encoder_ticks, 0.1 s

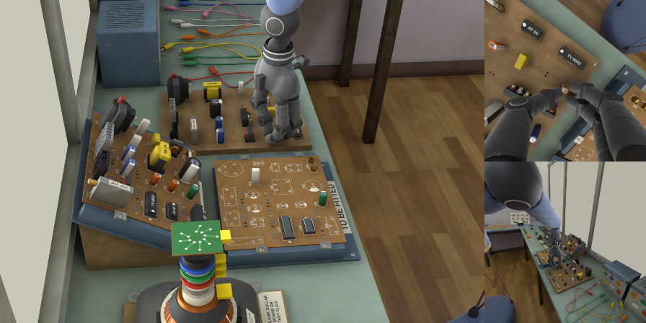R joints 106 29 -120 110 -66 6 32, 710 -122 798, 0 0 -100, -72 70 0, 5, tips 0 -15 176, 15 14 178, -15 10 178. Torso joints 603. Base. Camera 623 946 1591, 11 -76 -64, -99 -16 3
3257,2383,688,3298,1302,2115,2416,5,0,-15,176,15,14,178,-15,10,178,603,0,0,2048

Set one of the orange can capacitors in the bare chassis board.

3257,2383,688,3298,1302,2115,2416,2,0,-13,176,15,12,177,-15,10,177,603,0,0,2048
